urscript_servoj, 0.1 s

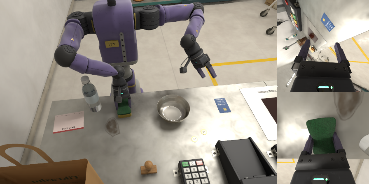R joints 100 10 -126 114 -125 62 114, 326 4 23, 38 3 -93, 8 -100 0, 51. L joints 102 109 -109 137 35 -74 -25, 282 402 141, 51 49 -71, -69 -26 -67, 68. Torso joints 389. Camera 869 67 766, -64 2 -76, 8 100 -5
servoj([1.7370, 0.1729, -2.2077, 1.9843, -2.1888, 1.0848, 1.9858]) # right
rq_move(64) # right
servoj([1.7849, 1.9056, -1.9012, 2.3979, 0.6114, -1.2988, -0.4380]) # left
rq_move(0) # left
set_torso([0.389])

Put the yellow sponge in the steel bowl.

servoj([1.7127, 0.0889, -2.1720, 1.9324, -2.1512, 1.1167, 1.9980]) # right
rq_move(70) # right
servoj([1.7854, 1.9046, -1.9008, 2.3969, 0.6119, -1.2989, -0.4378]) # left
